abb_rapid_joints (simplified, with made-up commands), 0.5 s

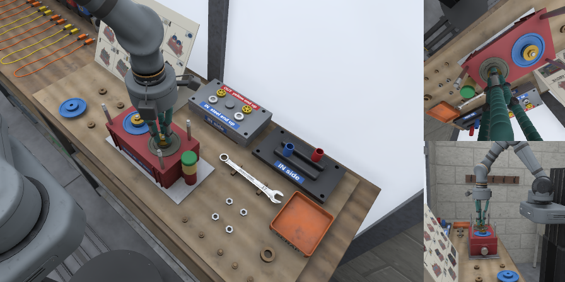R joints -71 98 27 117 -11 42 133, 405 -3 994, 1 0 -100, -15 99 0, 16. Torso joints 838. Base. Camera 155 -365 1560, 46 37 -81, 65 -76 2
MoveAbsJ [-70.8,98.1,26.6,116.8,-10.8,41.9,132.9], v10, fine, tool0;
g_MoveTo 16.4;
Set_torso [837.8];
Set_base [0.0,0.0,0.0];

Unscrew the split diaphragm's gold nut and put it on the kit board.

MoveAbsJ [-69.4,97.0,26.1,117.6,-10.5,41.7,68.1], v20, fine, tool0;
g_MoveTo 12.1;
Set_torso [837.0];
Set_base [0.1,0.0,0.0];
